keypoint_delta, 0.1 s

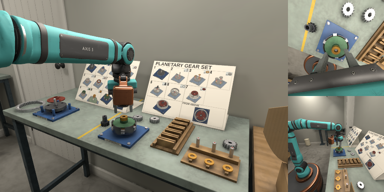R -87 290 680, 0 100 0, 99 0 17, 52. Camera 406, 0 32 95, 100 1 0

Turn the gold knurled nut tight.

R500440500
